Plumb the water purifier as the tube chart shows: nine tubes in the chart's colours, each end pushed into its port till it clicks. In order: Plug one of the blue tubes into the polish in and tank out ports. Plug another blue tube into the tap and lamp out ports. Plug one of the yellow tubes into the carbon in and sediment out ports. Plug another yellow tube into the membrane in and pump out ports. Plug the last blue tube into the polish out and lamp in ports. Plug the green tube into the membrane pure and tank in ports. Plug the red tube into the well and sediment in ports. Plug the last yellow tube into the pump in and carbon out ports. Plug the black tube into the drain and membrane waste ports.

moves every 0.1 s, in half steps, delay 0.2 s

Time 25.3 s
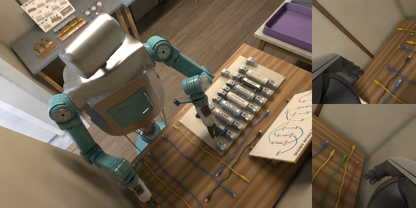C561 R449731256500600500552500415096t515488623i521606624m504606625e376715303 L521701323500600500448500586096t515512623i521394624m504394625e527703391

hold
Lm500502500
Li498500500m500519499
Li496500500m500544485
Li495500500m501555462
Lm502540457
Li498500500m502517470
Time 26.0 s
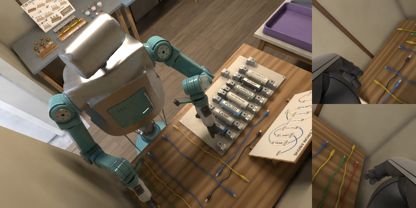C561 R449731256500600500552500415096t515488623i521606624m504606625e376715303 L521701323500600500448500586085t515512623i518395624m504429617e527703391

hold
Lm500501494
Lm500500495
Rm500498500
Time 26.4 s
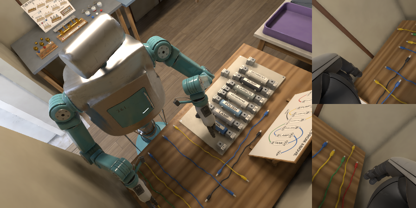C561 R449731256500600500552500415096t515488623i521606624m504606625e376715303 L521701323500600500448500586072t515512623i516395624m506457579e527703391

Ri498500500m500481499
Ri496500500m500456485
Ri495500500m501445462
Rm502460457
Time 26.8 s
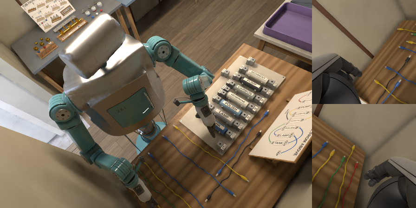C561 R449731256500600500552500415096t515488623i521606624m504600625e376715303 L521701323500600500448500586072t515512623i516394624m506456574e527703391

Ri498500500m502483470
hold
Rm500499494
Rm500500495
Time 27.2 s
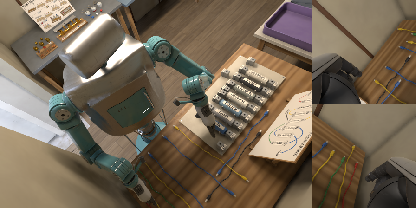C561 R449731256500600500552500415071t515488623i516605624m506544580e376715303 L521701323500600500448500586072t515512623i516394624m506457574e527703391

B498504500
B493513500
B487525500
B481536500
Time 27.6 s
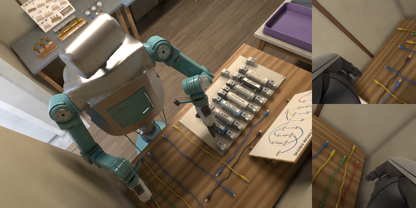C561 R449731257500600500552500415072t515488623i516605624m506544575e376715303 L521701323500600500448500586072t515512623i516394624m506457574e527703392

B476544499
B473549499
B472552500
B473550500
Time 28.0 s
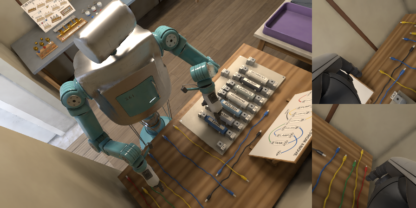C561 R459731274500600500552500414072t515488623i516605624m506544574e385715318 L531701340500600500448500586072t515512623i516394624m506457574e536703406

B475546499
B479538499
B485528500
B491517500
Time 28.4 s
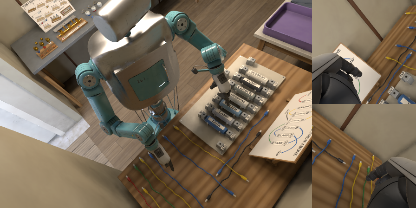C561 R472731296500600500552500414072t515488623i516605624m506544574e397715340 L544701362500600500449500586072t515512623i516394624m506457574e549703428

hold
hold
hold
hold
